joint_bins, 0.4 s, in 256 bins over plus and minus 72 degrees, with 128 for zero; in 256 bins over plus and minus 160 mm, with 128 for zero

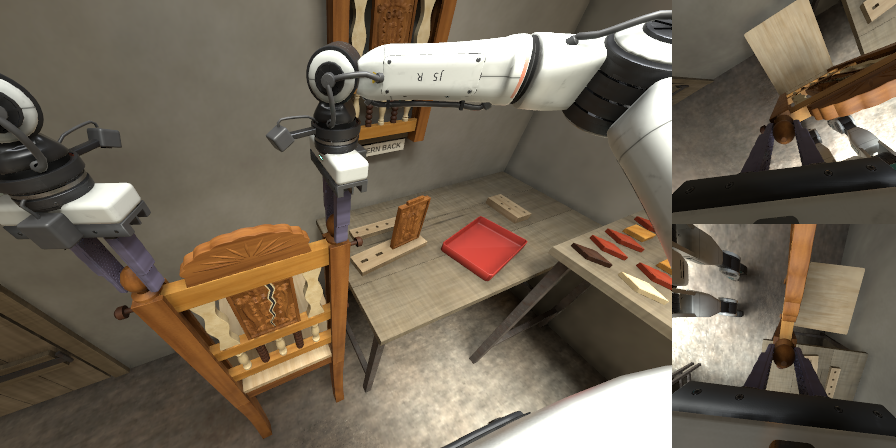R joints 113 33 -105 93 -71 87 -34, 478 -151 378, 0 0 -100, 100 2 0, 36. L joints 123 36 -117 98 -65 80 36, 466 179 378, 0 0 -100, -31 -95 0, 35. Torso joints 371. Base. Head -20 41. Camera 149 -30 697, 70 -26 -66, -34 -94 0

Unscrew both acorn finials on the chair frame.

123 129 135 128 124 133 38 47 136 124 117 128 135 121 216 47 127 128 128 128 128 128
